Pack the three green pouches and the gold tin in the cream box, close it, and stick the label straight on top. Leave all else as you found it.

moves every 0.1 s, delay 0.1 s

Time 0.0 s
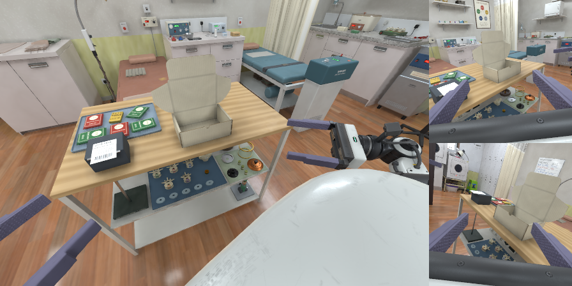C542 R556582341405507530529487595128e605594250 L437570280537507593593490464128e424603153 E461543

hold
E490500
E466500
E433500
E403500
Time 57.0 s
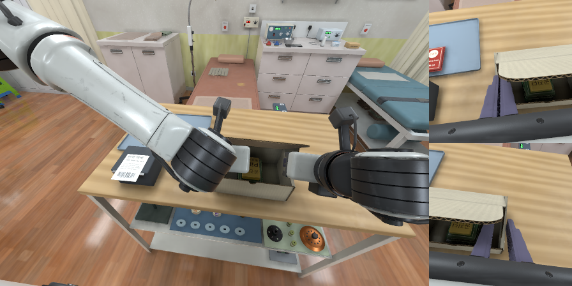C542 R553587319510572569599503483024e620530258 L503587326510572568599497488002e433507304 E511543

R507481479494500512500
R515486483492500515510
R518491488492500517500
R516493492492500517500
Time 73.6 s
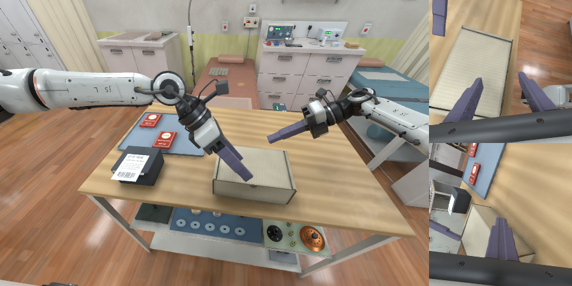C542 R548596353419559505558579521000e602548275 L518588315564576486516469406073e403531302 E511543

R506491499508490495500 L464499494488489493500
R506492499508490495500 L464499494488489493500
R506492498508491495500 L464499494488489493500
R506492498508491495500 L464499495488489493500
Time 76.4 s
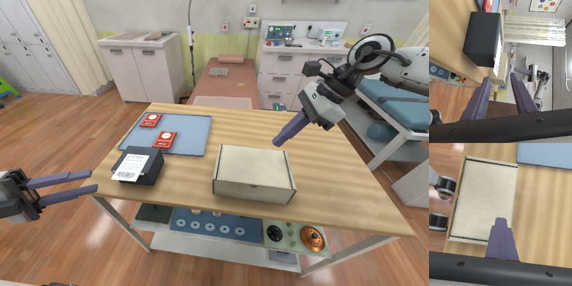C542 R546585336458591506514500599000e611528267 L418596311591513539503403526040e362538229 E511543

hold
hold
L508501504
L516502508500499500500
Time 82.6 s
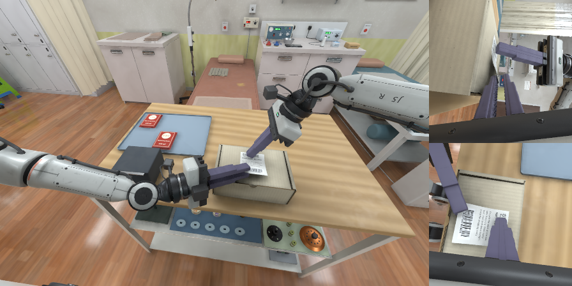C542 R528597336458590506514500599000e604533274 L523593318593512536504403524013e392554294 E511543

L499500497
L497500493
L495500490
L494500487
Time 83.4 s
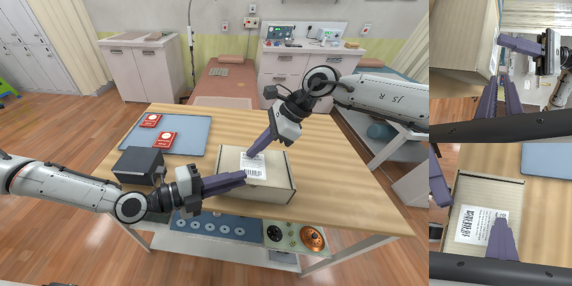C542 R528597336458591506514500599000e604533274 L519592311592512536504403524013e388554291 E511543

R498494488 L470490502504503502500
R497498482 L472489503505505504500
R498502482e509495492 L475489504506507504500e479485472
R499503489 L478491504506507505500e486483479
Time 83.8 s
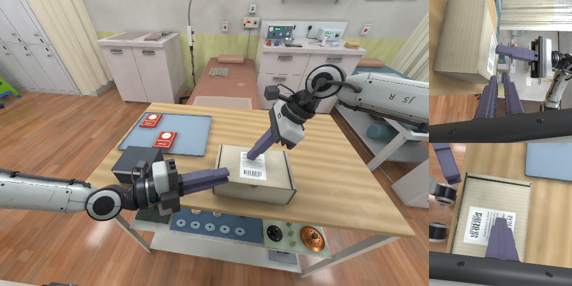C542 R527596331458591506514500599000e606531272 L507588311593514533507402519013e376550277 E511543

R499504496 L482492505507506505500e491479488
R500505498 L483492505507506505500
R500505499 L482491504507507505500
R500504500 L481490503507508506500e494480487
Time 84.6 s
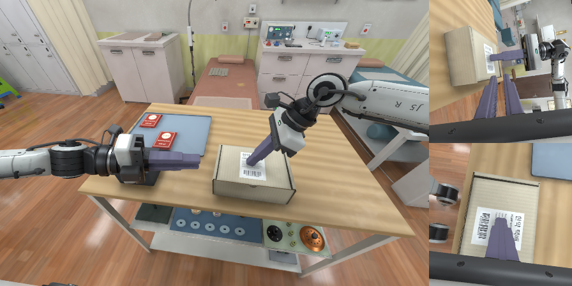C542 R527597328458590507514500599000e608531271 L489580315596524516525403493013e368535264 E511543

L481490505510511509540e498501495
L482491506510510508540
R500504500 L485493505509509507537
R500499498 L491495504505505504500
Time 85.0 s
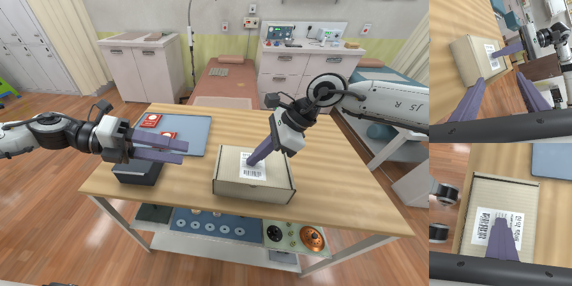C542 R527598328458590506514500599000e608531271 L480576317594535506535410474074e367535261 E511543

R499494494
R497494484
R497499476
R498505482
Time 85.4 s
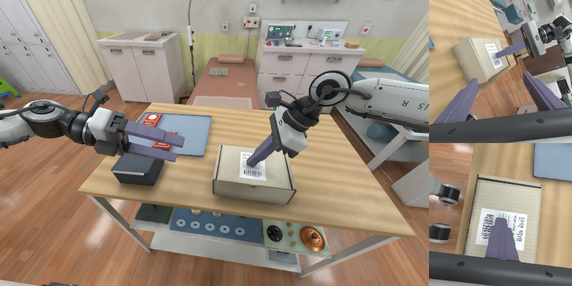C542 R526596324458591506514500599000e609530269 L478574318593538503537413468090e367535261 E511543

R499507493
R499506498
R500504500
R500504500
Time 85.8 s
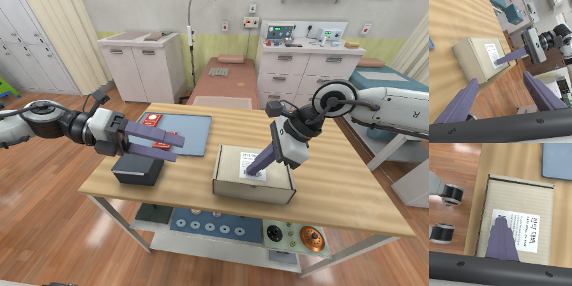C542 R525598320458591506514500599000e611530267 L478574318593538503537413468090e367535261 E511543

hold
hold
L500500500
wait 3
R503491500
R508477499
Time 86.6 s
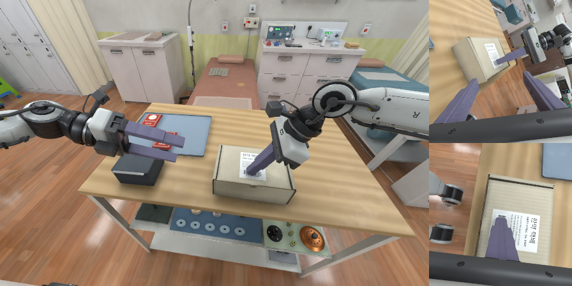C542 R526598320458591506514500599000e611530267 L478574318593538503537413468090e367535261 E511543

R516466500
R525464500
R533467500
R538472500500500500540e514490480
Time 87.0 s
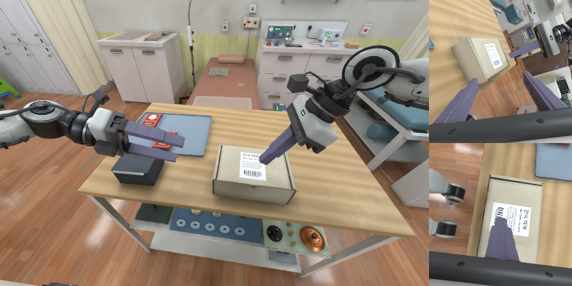C542 R534583319458591506514500599000e615526263 L478574318593538503537413468090e367535261 E511543

R541479499500500500540
R544485497500500500540
R546490496499500500540
R545492496499500499540
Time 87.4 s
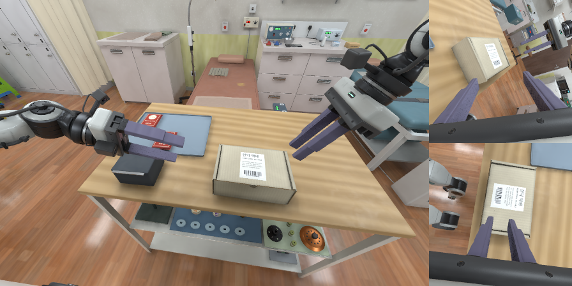C542 R553575319458590507515499599041e622524253 L478574318593538503537413468090e367535261 E511543

R537495497500500499540
R527496497500500500521
R515498498
hold
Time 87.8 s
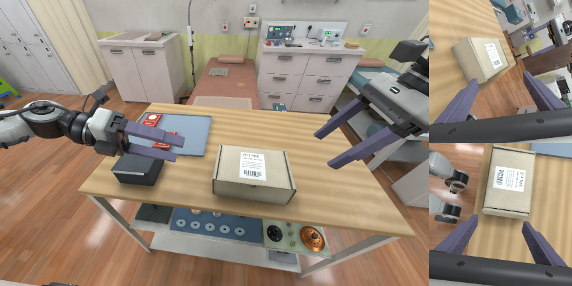C542 R568572317458590506515500599090e626526246 L478574318593538503537413468090e367535261 E511543

hold
hold
hold
hold
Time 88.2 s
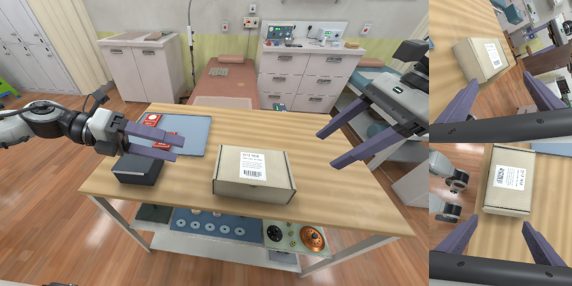C542 R568572317458590506515500599090e627526245 L478574318593538503537413468090e367535261 E511543

hold
hold
hold
hold
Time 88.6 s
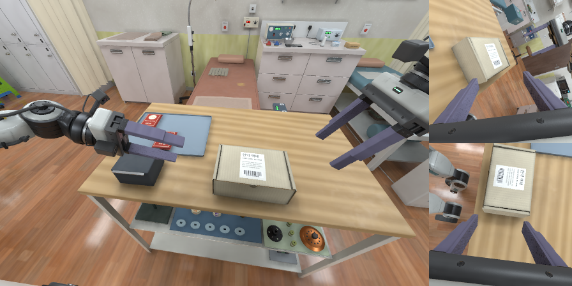C542 R568572317458590506515500599090e626526246 L478574318593538503537413468090e367535261 E511543

hold
hold
hold
hold
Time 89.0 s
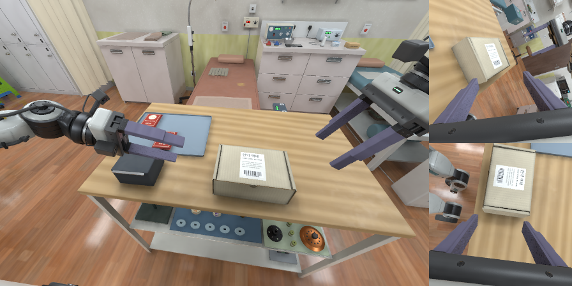C542 R568572317458590506515500599090e626526246 L478574318593538503537413468090e367535261 E511543

done
